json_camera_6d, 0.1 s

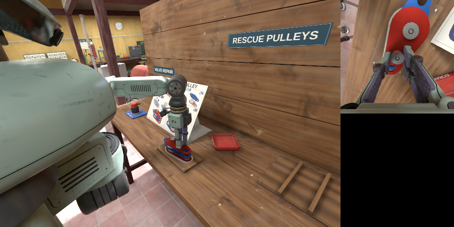R 44 122 645, 8 90 43, 49 -41 77, 24. Base. Camera 467, -8 -90 -42
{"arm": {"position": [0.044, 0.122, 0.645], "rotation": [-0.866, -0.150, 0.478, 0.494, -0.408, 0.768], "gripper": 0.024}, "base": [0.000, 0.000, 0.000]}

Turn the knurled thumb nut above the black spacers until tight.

{"arm": {"position": [0.044, 0.122, 0.645], "rotation": [-0.750, -0.228, 0.621, 0.657, -0.371, 0.657], "gripper": 0.013}, "base": [0.000, 0.000, 0.000]}
